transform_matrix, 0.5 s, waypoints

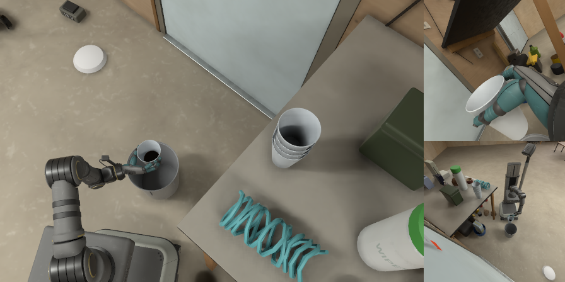R 500 -75 561, 90 -42 -11, -42 -91 3, 81, tips 12 -12 102, 17 85 106, 4 78 106. Camera 66 -374 1879, 37 5 -93, 15 -99 0
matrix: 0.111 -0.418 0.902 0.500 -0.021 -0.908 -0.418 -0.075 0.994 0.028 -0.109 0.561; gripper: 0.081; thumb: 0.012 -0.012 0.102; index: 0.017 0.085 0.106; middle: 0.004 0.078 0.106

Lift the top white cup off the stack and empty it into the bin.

matrix: 0.110 -0.418 0.902 0.500 -0.021 -0.908 -0.418 -0.075 0.994 0.027 -0.108 0.518; gripper: 0.066; thumb: 0.013 -0.003 0.104; index: 0.018 0.077 0.108; middle: 0.004 0.076 0.106
